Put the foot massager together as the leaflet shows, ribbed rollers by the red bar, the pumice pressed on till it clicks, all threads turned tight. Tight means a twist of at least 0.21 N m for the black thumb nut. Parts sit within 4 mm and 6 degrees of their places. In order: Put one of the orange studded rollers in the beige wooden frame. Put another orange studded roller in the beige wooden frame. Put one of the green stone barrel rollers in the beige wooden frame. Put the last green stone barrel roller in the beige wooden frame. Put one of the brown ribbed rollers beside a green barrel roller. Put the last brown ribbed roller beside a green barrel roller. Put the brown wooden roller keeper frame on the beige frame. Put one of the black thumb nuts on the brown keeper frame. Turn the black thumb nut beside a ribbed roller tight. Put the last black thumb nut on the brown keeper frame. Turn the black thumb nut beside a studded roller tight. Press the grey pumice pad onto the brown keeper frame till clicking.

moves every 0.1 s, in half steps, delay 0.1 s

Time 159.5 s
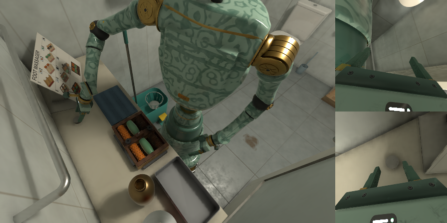C556 R381704373451584476456500590062e419617445 L547748350424565495476465410110e622652372

R473538492
R480534492
R489520495
R496506498
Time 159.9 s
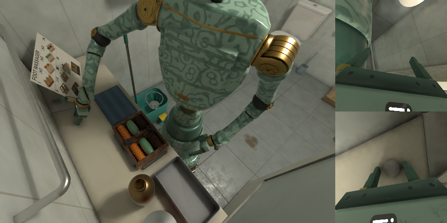C556 R375711371452584476456500590062e421622440 L547748350424565495476465410110e622652372

hold
R500500500500500500468
hold
hold
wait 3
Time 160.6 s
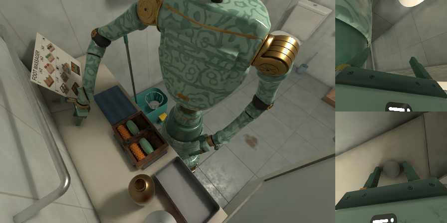C556 R375712371451584476456500590062e421622439 L547748350424565495476465410110e622652372

hold
hold
R500494500
R501468502
R500436500
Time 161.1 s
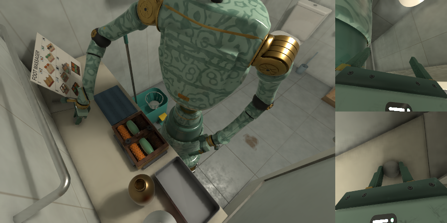C556 R375712371451584476456500590043e421622439 L547748350424565495476465410110e622652372

R503408501
R511396498500498500500
R534404490500492500500
R563424480500488500500
